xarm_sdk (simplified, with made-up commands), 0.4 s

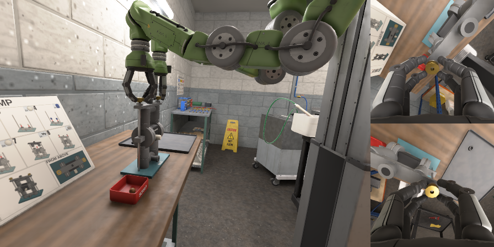R 574 -152 279, 0 0 -100, 43 -90 0, 20, tips 18 -18 147, 18 18 147, -18 18 147, -18 -18 147. L 582 38 279, 0 0 -100, -82 -58 0, 20, tips 18 18 146, 18 -18 147, -18 -18 147, -18 18 147. Base. Camera 334 649 318, 14 -97 -18, -99 -15 6
right.set_servo_cartesian([574.4, -152.0, 278.9, 180.0, 0.1, 25.2])
right.set_gripper_position(135)
right.move_thumb(18.2, -18.3, 146.8)
right.move_index(18.4, 17.7, 147.0)
right.move_middle(-18.4, 18.0, 146.8)
right.move_ring(-18.4, -18.5, 146.6)
left.set_servo_cartesian([581.7, 38.2, 279.4, -179.9, 0.2, -54.8])
left.set_gripper_position(134)
left.move_thumb(18.3, 17.8, 146.4)
left.move_index(18.4, -18.1, 146.9)
left.move_middle(-18.4, -18.3, 146.7)
left.move_ring(-18.4, 18.4, 146.7)
base.move(0.0, 0.0, 0.0)

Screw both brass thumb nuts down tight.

right.set_servo_cartesian([575.3, -151.5, 278.6, 180.1, 0.2, 20.0])
right.set_gripper_position(42)
right.move_thumb(18.2, -12.5, 145.8)
right.move_index(18.4, 10.7, 146.1)
right.move_middle(-18.4, 12.6, 145.8)
right.move_ring(-18.4, -12.6, 146.2)
left.set_servo_cartesian([581.0, 38.2, 278.8, -180.0, -0.2, -60.1])
left.set_gripper_position(23)
left.move_thumb(18.3, 9.1, 146.4)
left.move_index(18.4, -9.2, 147.0)
left.move_middle(-18.4, -9.9, 146.7)
left.move_ring(-18.4, 10.0, 146.7)
base.move(-0.2, 0.1, 0.0)
